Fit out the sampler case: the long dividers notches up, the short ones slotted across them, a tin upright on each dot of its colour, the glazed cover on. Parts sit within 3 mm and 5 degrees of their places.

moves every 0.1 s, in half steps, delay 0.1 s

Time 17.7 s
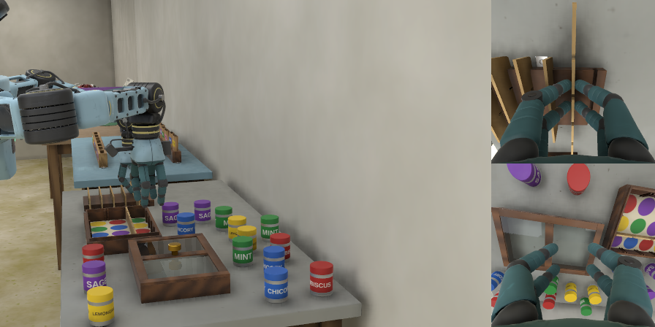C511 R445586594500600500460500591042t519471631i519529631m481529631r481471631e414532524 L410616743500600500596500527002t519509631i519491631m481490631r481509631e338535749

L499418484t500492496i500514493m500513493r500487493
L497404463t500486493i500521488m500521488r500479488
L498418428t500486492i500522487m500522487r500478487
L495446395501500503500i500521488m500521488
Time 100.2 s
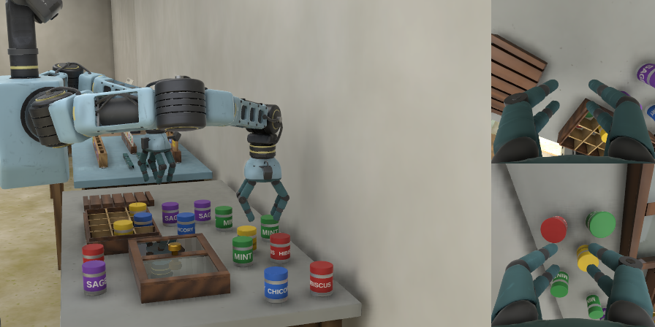C511 R508600606499600501401499487042t518471631i519529631m481529631r481471631e469530542 L434600709500600500572500430042t519530631i519471631m481471631r481529631e364530737

R544532465
R521520482
hold
R501502498499500497500
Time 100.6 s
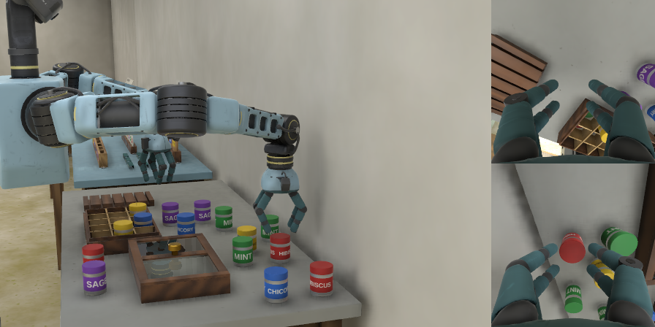C511 R518605599499600500401499489042t518471631i519529631m481529631r481471631e470533542 L434600709500600500572500430042t519530631i519471631m481471631r481529631e364530737

hold
hold
R498510499e503498506
R498522499e502498505
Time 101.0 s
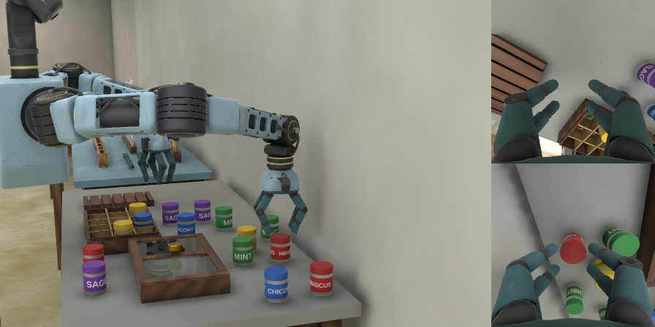C511 R518605599500600500401500489042t518471631i519529631m481529631r481471631e470533542 L434600709500600500572500430042t519530631i519471631m481471631r481529631e364530737

R498530499e502502505
R501532498e503512506
R499524497e503508506
Re503508504
